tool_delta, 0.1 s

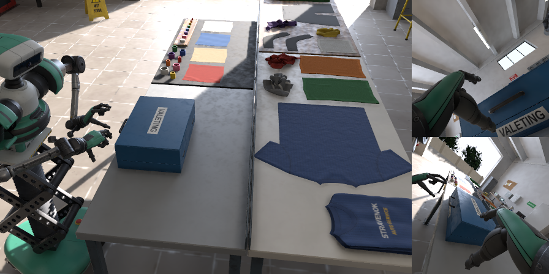R -437 990 1307, 23 88 41, 44 -47 77, 96, tips 15 -12 123, 24 106 124, 6 106 125, -10 40 66, -21 39 59. L -498 1088 1689, 98 14 -12, -14 99 2, 96, tips 15 12 123, 24 -104 125, 6 -106 125, -10 -40 66, -21 -39 59. Base. Camera 2002, 0 58 81, 100 0 0

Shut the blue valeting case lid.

done
